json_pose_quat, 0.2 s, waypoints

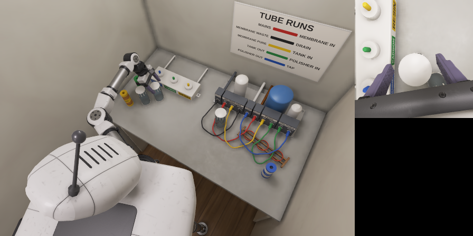R 811 160 962, -4 -37 -93, -99 12 0, 81. Base. Camera 105 -271 1993, 43 22 -87, 20 -97 -15
{"arm": {"position": [0.811, 0.160, 0.962], "rotation": [0.143, 0.651, -0.734, 0.128], "gripper": 0.081}, "base": [0.000, 0.000, 0.000]}

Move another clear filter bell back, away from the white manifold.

{"arm": {"position": [0.810, 0.159, 0.936], "rotation": [0.143, 0.651, -0.734, 0.127]}}
